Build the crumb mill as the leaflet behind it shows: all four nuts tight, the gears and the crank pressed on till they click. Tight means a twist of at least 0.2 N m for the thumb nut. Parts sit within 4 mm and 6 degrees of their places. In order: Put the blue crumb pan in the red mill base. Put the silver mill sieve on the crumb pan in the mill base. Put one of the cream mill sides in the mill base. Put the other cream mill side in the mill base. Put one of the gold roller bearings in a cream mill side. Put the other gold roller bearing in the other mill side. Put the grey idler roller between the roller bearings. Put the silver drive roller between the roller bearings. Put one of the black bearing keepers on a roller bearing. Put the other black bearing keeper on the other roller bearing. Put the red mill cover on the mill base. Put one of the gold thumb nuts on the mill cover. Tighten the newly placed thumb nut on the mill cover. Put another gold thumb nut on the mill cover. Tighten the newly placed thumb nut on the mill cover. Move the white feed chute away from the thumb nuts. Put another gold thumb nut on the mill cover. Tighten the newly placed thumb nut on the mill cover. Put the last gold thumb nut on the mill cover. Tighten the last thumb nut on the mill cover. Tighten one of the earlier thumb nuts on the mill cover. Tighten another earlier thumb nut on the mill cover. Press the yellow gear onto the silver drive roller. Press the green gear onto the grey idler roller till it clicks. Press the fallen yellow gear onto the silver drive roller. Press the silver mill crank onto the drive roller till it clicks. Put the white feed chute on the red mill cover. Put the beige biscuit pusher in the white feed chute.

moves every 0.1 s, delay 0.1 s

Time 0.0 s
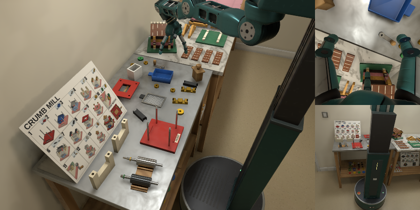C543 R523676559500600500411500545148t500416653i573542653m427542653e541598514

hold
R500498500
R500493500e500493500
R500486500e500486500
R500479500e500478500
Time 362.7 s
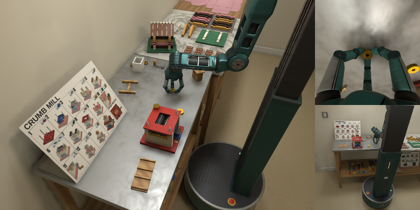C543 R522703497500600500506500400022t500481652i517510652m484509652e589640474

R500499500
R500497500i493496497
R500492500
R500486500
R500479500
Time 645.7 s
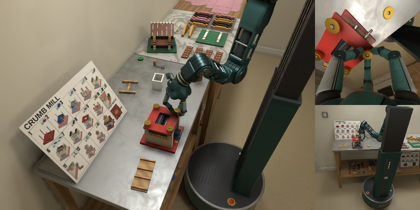C543 R523674428500600499596499473022t500481652i517510652m483510652e584648461

R499500500501534500500t500507497i491493495m510492495
R499500501500532500500i491492495m510492495
R499500501500520500500t500507497i491492495m510492494
Ri491493495m510492494
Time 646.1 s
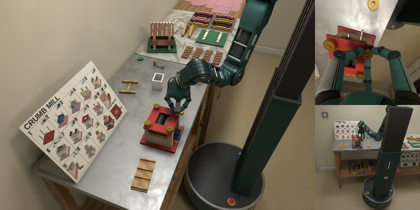C543 R523674428500600499578500437022t500481652i517510652m484509652e580646457

Ri491493495m510492494
Ri491493495m510492495
Rt500505498i493494496m508494496
R499500501500498500500t500502499i498498499m503498499
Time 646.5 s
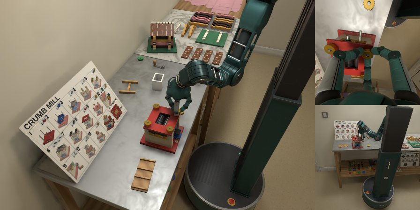C543 R523674428500600500576500435022t500481652i517510652m484509652e579646456

R499500501500493500500t500499500i501500500m499500500
R500500501500478500500t500498500
R500501501500463499500t500498500i501501500m499501500
R500501501500455500500t500497500i502501500m498501500
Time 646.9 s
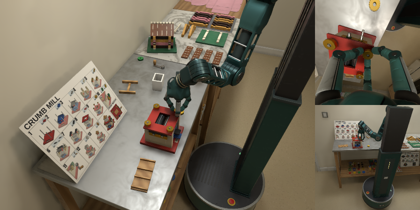C543 R523674428500600500592500461026t500479652i519511652m482510652e582648460

R500500501500452500500t500502501i501500500m500500501
R501500501500451500500t500504501m501500500
R500500500499458501500
R500500500499492501500t500501500m502499499
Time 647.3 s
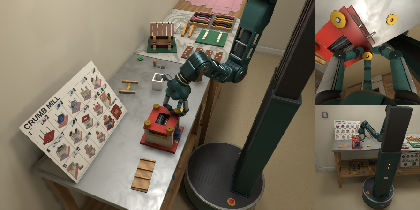C543 R523674428500600500596500528027t500481653i520511652m480511653e587649466

R501500500500528500500t500504498i495497498m508496497
R501500500500545500500t500508496i490494496m513493494
R500500500500549500500t500512494i487492493m516491492
R499499500500549500500i490494495m514492493
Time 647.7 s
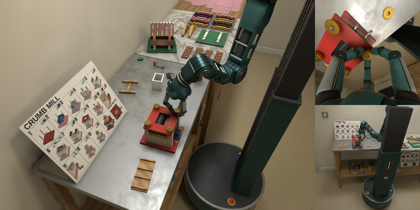C543 R523674428500600500596500473021t500482652i516509651m483510652e584648461

R499499500500545500500t500508496i493496496m510494495
R499499500500526500500t500502499i497499499m503498499
R499499500501503500500t500499500i501500500m499500500
R499499500500480500500t500498500m499501500
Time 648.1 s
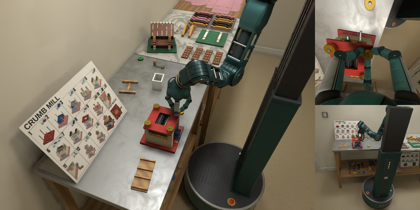C543 R523674428500600500579500438023t500481652i517510651m482510653e580647457

R500500500500463500500t500498500i501501500m498501500
R500500501500455500500t500497500i501501500m498501500
R500500501500452500500t500502500i502501501m501500500
R500500500500452500500t500504500m501500500
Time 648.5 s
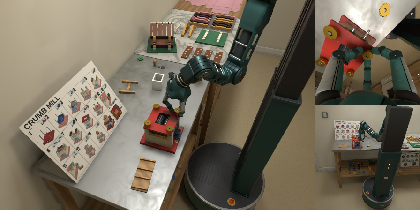C543 R523674428500600501600500496028t500479652i519511652m480511653e585649463

R500500500499459500500
R500500500499492500500t500501500i498499500m503498499
R501500500500528500500t500505497i493496497m508495496
R501500500500545500500t500508496i488493495m513493494
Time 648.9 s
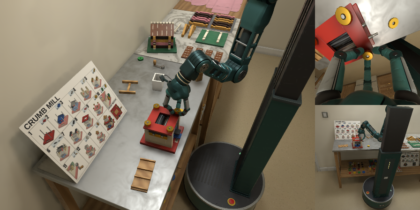C543 R523674428500600500600500510024t500481653i518510652m482511652e586649464

R500500500500549500500t500510495i489494494
R500499500500549500500t500510495m512493494
R499499500500545501500t500508497i493496497m509495496
R499499500501527501500t500502499i498499499m503498499
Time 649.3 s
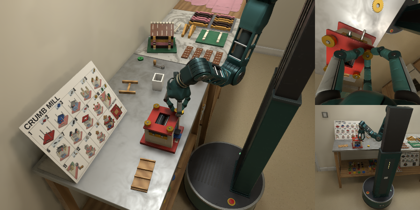C543 R523674428500600499582500442022t500482652i516509651m483510652e581647458

R500499500501504500500t500499500i501500500m499500500
R499499500500480499500t500498500m499501500
R499500500500463499500t500498500i501501500m498501500
R500500501500455500500t500497500i502501500m498501500
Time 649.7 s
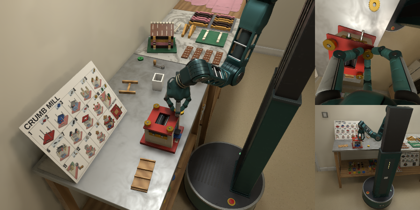C543 R523674428501600500592500461026t500480652i519511652m481511652e582647459

R501500501500452500500t500502500i502501501m502499500
R500500500499452500500t500504500m504498500
R500500500499458501500
R500500500499492501500t500501500i498499500m502499499
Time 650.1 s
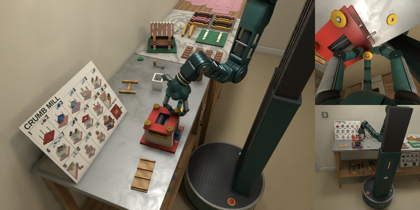C543 R523674428500600500596500528026t500481653i520512652m481511653e587649466

R501500501500529500500t500504498i493496497m508496496
R501500501500546499500t500508496i488493494m513493493
R500500500500548500500t500510495i488493494m514492493
R499500500500549500500i491495495
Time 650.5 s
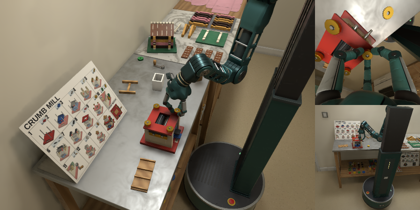C543 R523674428500600500596500474021t500482652i516509651m483510652e584648461

R499499500500545500500t500507497i493496497m509495496
R499499500501526500500t500502499i498499499m503498499
R499499500501504500500t500499500i501500500m499500500
R500500500500481500500t500498500m499501500
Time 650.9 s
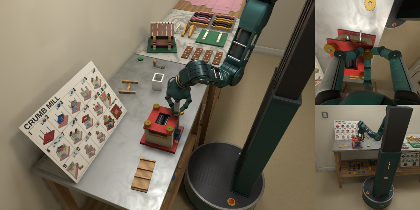C543 R523674428500600500579500438023t500481652i518510651m483510652e580647457

R500500501500463500500t500498500i501500500m498501500
R500500501500455500500t500497500i501501500m498501500
R500500500500452500500t500502500i502501501m500500501
R500500500500451500500t500504500m500500501
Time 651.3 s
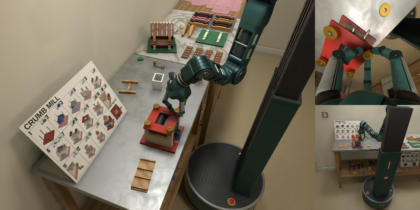C543 R523674428500600501600500496028t500479652i519511652m480511652e585648463

R500500500499458500500m499500500
R500500500499492500500t500501500i499499500m503498499
R501500501500529500500t500504498i493496497m509495496
R501500500500546500500t500507496i489493495m513492494
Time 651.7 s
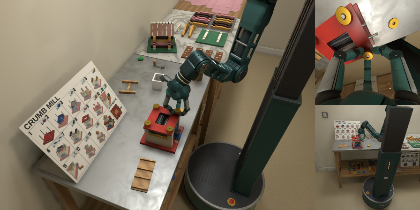C543 R523674428500600500600500510025t500481652i518511652m481511653e586649464

R500500500500549500500t500509495i489494494m513492493
R500499500500549500500t500510496
R499499500500545500500t500507497i493496497m509495496
R499499500501526500500t500502499i498499499m503498499
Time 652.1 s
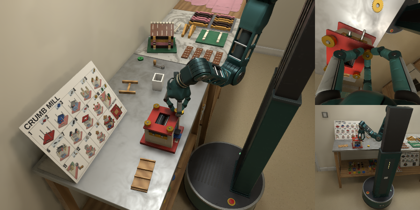C543 R523674428500600500579500438022t500482652i517510651m483510652e581647458

R500499500501503500500t500499500i501500500m499500500
R500499500500480500500t500498500i501501500m499501500
R499500500500464500500t500498500i501501500m498501500
R500500501500455500500t500497500i502501500m498501500
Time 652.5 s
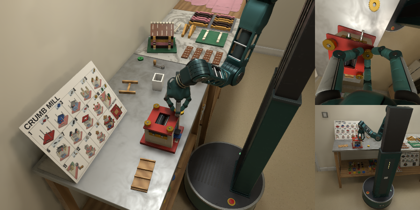C543 R523674428500600501595500469027t500479652i519511651m481511652e582647460

R500500501500452500500t500501501i503501501m502499500
R500500500499451500500t500503500m504498500
R500500500499458500500t500504500i502501501
R500500500500493501500t500502500m499500500
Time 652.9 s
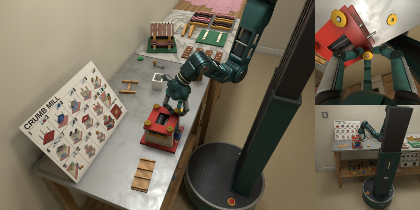C543 R523674428500600500596500529027t500480652i521512652m481511653e587649466

R500500501500529500500t500503499i496498499m506497497
R501500501499545500500t500507497i490494496m512493494
R500500500500549500500t500510495i487492494m515491492
R500500500501549500500
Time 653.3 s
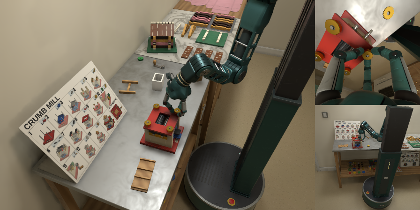C543 R523674428500600500596500473022t500482652i516510651m483510652e584648461

R500499500500545500500i492495496
R499499500500528500500
R499499500501510500500
hold
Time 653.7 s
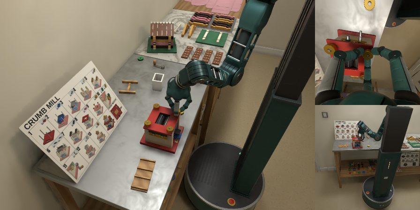C543 R523674428500600500576500435021t500482652i517510651m483510652e580646456

hold
Rt500506497i495497498m508495496
hold
R500499500499499500500t500503499i498499499m504497498
R500500500499497500500t500501500i499500500m501500500
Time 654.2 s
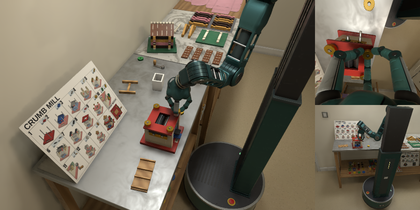C543 R523674428500600500577500436023t500481652i517510651m483510652e580646456

R500500500500487500500t500499500i501500500m499500500
R501500500500471500500t500499500i501501500m499501500
R501500500500459500500t500498499i501501499m498501499
R501500500500453500500t500498499i502501499m498501499
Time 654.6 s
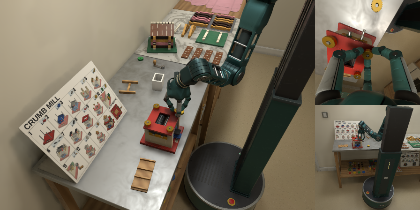C543 R523674428500600500595500469026t500479652i519511651m481511652e583648461

R500500501500452500500t500499500i498499501m499500500
R500500501500452500500t500498501i496498502m498501501
R500500500499473501500t500503500i498499500m504498499
R500500500499512501500t500501501i500500501m501500501
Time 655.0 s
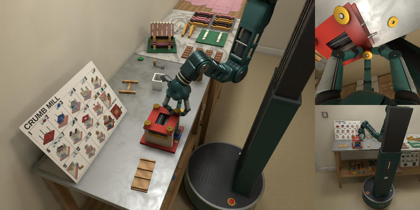C543 R523674428500600500597500525025t500479652i517510652m481511652e587649466

R500501500500539500500t500504500m503498500
R500500499500548500500t500501500i498499500m501499500
R500500499500549500500t500505497i492496496m507496496
R500500500500549500500t500509495i488493493m511494494
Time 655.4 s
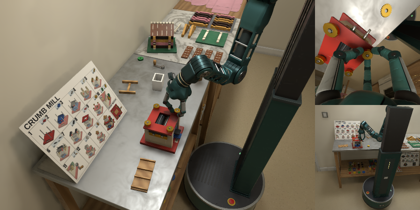C543 R524674428500600500594500465023t500480652i517510652m483510652e583648460

R500499500500537500500t500504498i494497497m505497498
R500499500t500499501i501501501m499501501
R500499500501492500500t500498501i502501501m498501501
R500499500501471500500t500497501i503502501m497502501
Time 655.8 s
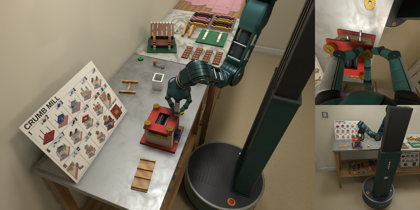C543 R523674428500600500581500441025t500479652i518510653m482510652e581647457

R500500501500458499500t500497500m497502500
R500500501500453499500t500497500i503502500m497502500
R500500500500452500500t500506500i495497500m504498500
R500500500499452501500t500505500i495497500m504498501
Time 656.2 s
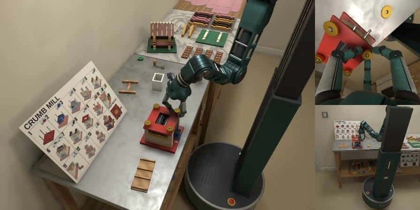C543 R524674428501600501600499505029t500477653i520511653m480512652e586649464

Rt500506500m504498500
R500500500499512500500t500502499i498499499m501499499
R500500500500539500500t500506497i493496496m507496496
R500500500500548500500t500510495i488493493m512493494
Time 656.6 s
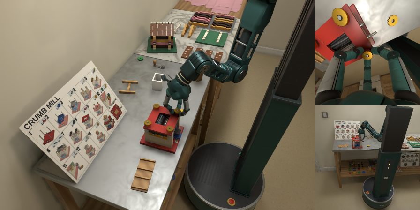C543 R523674428500600500600500501024t500480653i517510653m482511653e586649464

R500500499500549500500t500512494i485492492m515491492
R500500499500549500500
R500499500501537500500t500506498i493496497m507496497
Rt500499500i500500501m499500500
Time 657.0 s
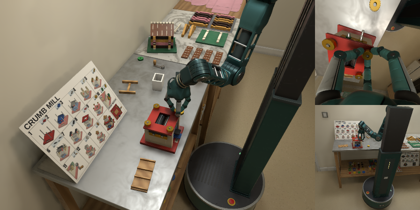C543 R523674428500600500579500439022t500481652i516509652m482510652e580647457

R500499499500492500500i501501500m499501500
R500499500500471500500t500498500i501501500m498501500
R500500501500458500500t500498500i501501499m498501500
R500500500500453500500t500497500i502501499m497502500
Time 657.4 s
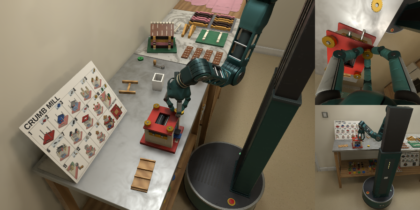C543 R523674428500600500595500469027t500479653i518510653m481511652e583648461

R500500500500452500500t500505500i495497500m504498500
R500500500500452500500t500505500i496497500m504498500
Rt500505500
R500500500499512500500t500502499
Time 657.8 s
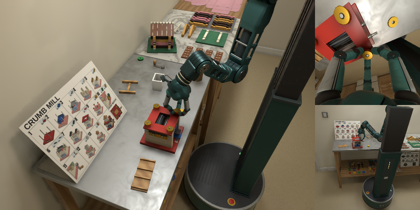C543 R523674428500600500597500526024t500481653i517510653m482511653e587649466

R500501500499540500500t500506497i492495496m507496497
R500501500500548500500t500510495i487493493m512493494
R500500500501549500500t500512494i485491491m514492492
R500500499501549500500
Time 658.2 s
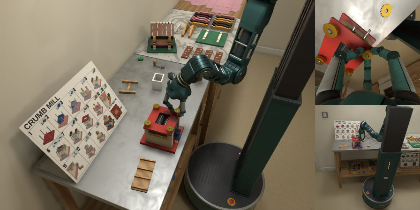C543 R523674428500600500594500465021t500482652i516509652m483510652e583648460

R500499499500537500500t500506498i493496497m507496497
Rt500499500i500500501m500500501
R500499500500491500500t500499500i501501500m499501500
R500500500501471500500t500498500i501501500m498501500
